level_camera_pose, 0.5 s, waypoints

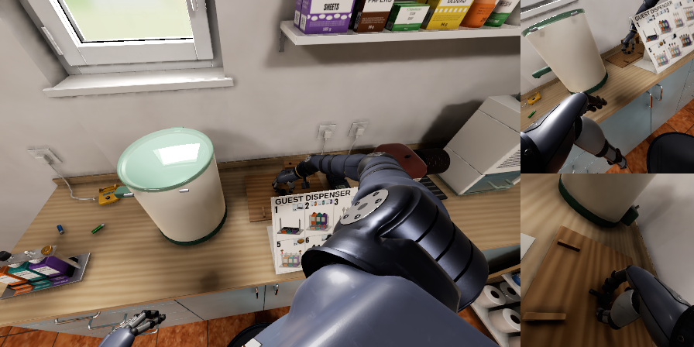R 110 752 584, 1 100 0, -97 1 25, 35, tips 15 22 124, 24 72 125, 6 72 125, -10 40 66, -22 39 60. L -262 631 20, 33 94 7, -7 10 -99, 96, tips 15 12 123, 21 -106 124, 4 -106 125, -13 -107 122, -28 -104 102. Base. Head -44 47. Camera 776, 0 73 68, 100 0 0
R527688396501600500403501525035t500500500i500500500m500500500r500500500l500500500 L434658255533594507493510401096t500500500i500500500m500500500r500500500l500500500 B500500500 E500500

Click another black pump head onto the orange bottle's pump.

R528688396501600500403501525014t500512500i500488500m500488500
